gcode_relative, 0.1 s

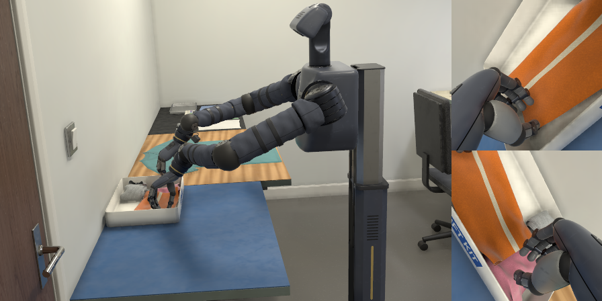R 610 -246 94, -1 -19 -98, 90 44 -9, 21, tips 15 29 125, 21 65 125, 4 65 125, -12 66 122, -28 68 109. L 619 -11 46, 1 21 -98, -99 12 1, 22, tips 15 -28 124, 21 -66 125, 4 -65 125, -13 -66 122, -28 -68 109. Base. Camera 345 1847 748, 2 -97 -26, -100 0 -6

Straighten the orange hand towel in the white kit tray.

T1 G91 G1 X-2.1 Y6.5 Z-3.4 A-1.0 B0.3 C-1.3 S20.8
T2 G91 G1 X-2.5 Y-0.2 Z-1.6
